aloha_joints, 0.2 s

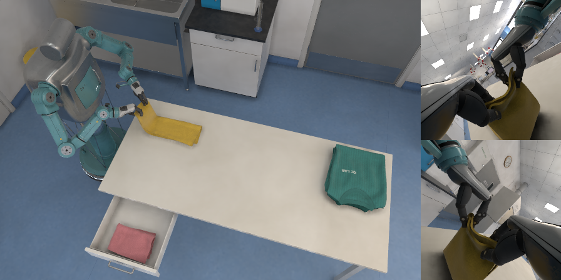R joints 24 31 -46 128 5 -52 33, 457 -39 982, 44 29 -85, 71 46 53, 1, tips 15 34 125, 21 49 125, 3 51 127. L joints 29 35 -51 128 3 -51 40, 457 40 983, 45 -29 -84, -71 46 -54, 1, tips 16 -33 125, 22 -50 125, 6 -49 125. Torso joints 349. Base. Camera 1265 -1074 2678, -18 49 -85, 96 29 -3
[0.500, 0.604, -0.885, 2.233, 0.057, -0.896, 0.692, 0.01, 0.016, -0.033, 0.125, 0.022, -0.050, 0.125, 0.006, -0.049, 0.125, 0.426, 0.542, -0.796, 2.232, 0.093, -0.910, 0.574, 0.01, 0.015, 0.034, 0.125, 0.021, 0.049, 0.125, 0.003, 0.051, 0.127, 0.349, 0.000, 0.000, 0.000]

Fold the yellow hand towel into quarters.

[0.510, 0.604, -0.886, 2.217, 0.071, -0.891, 0.687, 0.00, 0.019, -0.070, 0.106, 0.018, -0.025, 0.111, 0.005, -0.038, 0.118, 0.435, 0.542, -0.795, 2.217, 0.105, -0.904, 0.570, 0.00, 0.020, 0.072, 0.107, 0.018, 0.025, 0.112, 0.005, 0.036, 0.118, 0.349, 0.014, 0.000, 0.000]
